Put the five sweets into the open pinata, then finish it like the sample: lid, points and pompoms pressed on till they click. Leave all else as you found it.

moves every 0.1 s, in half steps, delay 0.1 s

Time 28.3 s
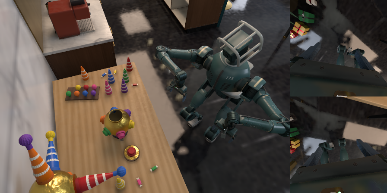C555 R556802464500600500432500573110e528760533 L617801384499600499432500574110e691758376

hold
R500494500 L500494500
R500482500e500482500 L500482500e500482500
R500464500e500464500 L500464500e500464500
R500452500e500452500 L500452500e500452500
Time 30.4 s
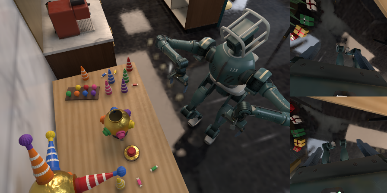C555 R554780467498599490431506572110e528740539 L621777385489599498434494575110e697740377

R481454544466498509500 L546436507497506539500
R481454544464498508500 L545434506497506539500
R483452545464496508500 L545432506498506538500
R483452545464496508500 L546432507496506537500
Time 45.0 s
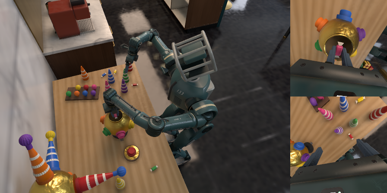C555 R468772507475597492529515595110e512751572 L450781411500600500595500531019e509733366

L500562500e496524494
L500558500e496524496
L502552500
L500536500
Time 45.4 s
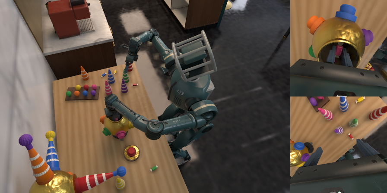C555 R468772507475597492529515595110e512751572 L450794411500600500595500531019e508739365

L500522500500500500510
L500510500
hold
hold
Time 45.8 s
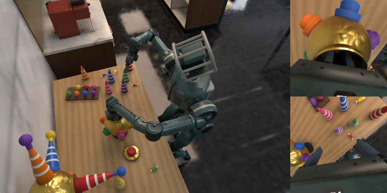C555 R468772507475597492529515595110e512751572 L450800411500600500595500531029e508742364

hold
hold
R502516504502496498460 L500480500
R506534508504492496460 L500458500
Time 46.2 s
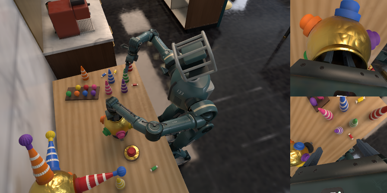C555 R468772507475597492528515595110e512751572 L450800411500600500595500531029e508742364

R511562517506484492460 L498424500
R515582523509478488460 L500402500e507452510
R518598527509474484460 L502396498e509448513
R518600527509472484466 L508408492500496500500e514454503
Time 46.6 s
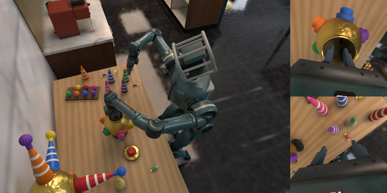C555 R470786511483598495517508598075e518752575 L450783411500600500595500531029e509736365

R516602527509472486500 L530430470500482502500e526462467
R517600525507472486500 L553448447500468504500e544466432
R515592521507474486500 L572470428500458506500e561474407
R511580515505478488500 L581484422500450508500
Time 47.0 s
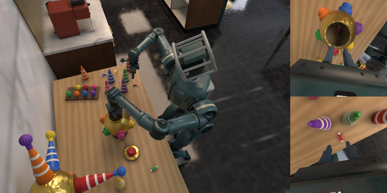C555 R474807516494600498498502600045e523753576 L457769404498600500589502545029e514727359

R506558508504484492500 L583496419500446508500
R504536504502490494500 L585500419502444508500
R502516502 L583502419502444508500
R500506500 L583504419502444508500e598504426
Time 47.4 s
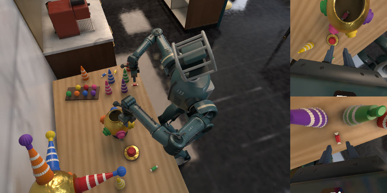C555 R475818517500600500487500599045e522753576 L474768387491600498565508575029e530725339

L585506419504444508500
L585508419506444508500
L583508419505446510500
L583508421505446510500
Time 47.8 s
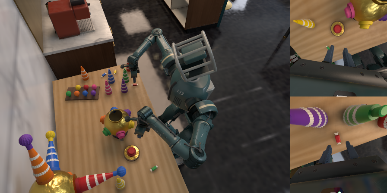C555 R475818517500600500487500599045e522754576 L490769373486599496535509593029e552728325

L583506421505446510500
L581506421507446510500
L576508424508450508500
L568508434508456508500
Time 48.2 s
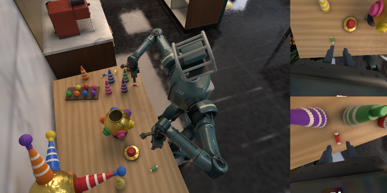C555 R475818517500600500487500599045e522754576 L509771354478597494492504600029e576738317

L549504451506466506500
L532502470504478504500
L515502485
hold
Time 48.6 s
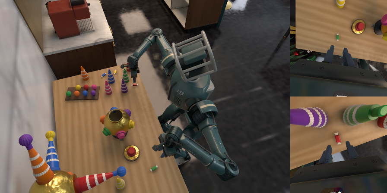C555 R475818517500600500487500599045e522754576 L518772345475597493470499595029e592748316

L500500500
hold
hold
hold
R500514498
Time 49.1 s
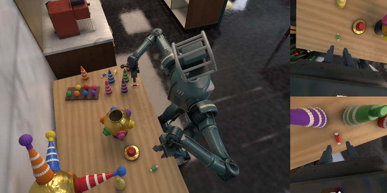C555 R475818517500600500487500599045e522754576 L519772345476597493470500596029e593748316

R500530498
R502548496
R500558496
R500560498502498500500
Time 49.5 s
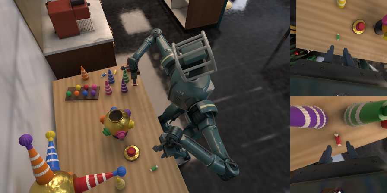C555 R475822517500600500487500599045e521754576 L518772345476597493471500596029e593748316

R500554500
R500538500
R500524500
R500510500
